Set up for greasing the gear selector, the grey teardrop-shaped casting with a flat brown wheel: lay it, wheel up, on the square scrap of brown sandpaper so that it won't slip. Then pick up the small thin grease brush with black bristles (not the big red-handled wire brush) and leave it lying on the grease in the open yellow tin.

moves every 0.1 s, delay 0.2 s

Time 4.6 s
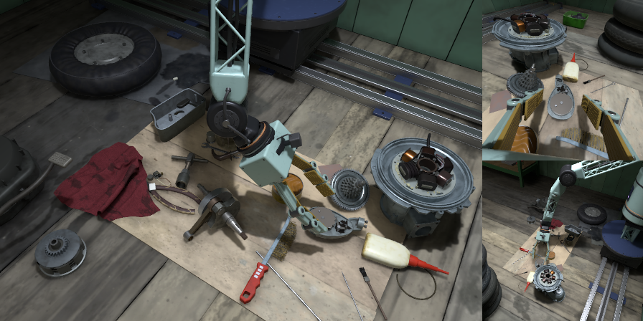C548 R548699391567572480470501405104e499526449

R504522498
R502515498
R501507499
hold
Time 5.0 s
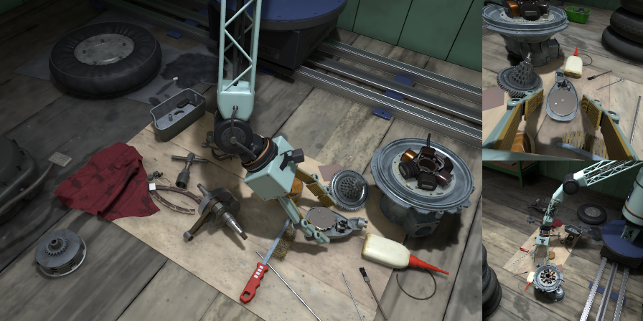C548 R550707390567571480470501405104e501539455

hold
R500501500500501500460
R500500499500500500460
R499500499500500500460
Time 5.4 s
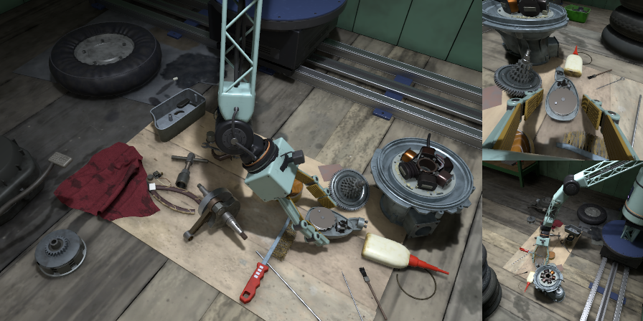C548 R550708390567571479469500405103e501539455

R500500500500500500460
R500500501500500500460
R500500500500500500490
R500500500500500500490
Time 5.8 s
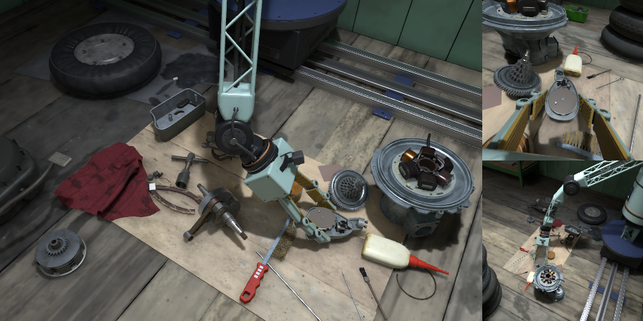C548 R550708390567571479469500405081e501539455

R500500500500500500490
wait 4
R498489501
R495476504
R486465511500501500500
R478462521
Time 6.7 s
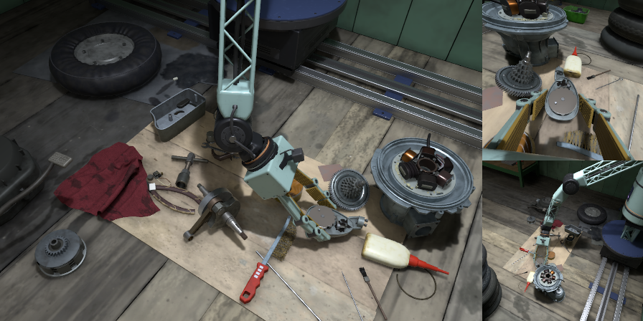C548 R548701392566572476467498405081e500532451

R475466531502501498500
R477473540503501498500
R483479547502502498500
R492482551502502498500
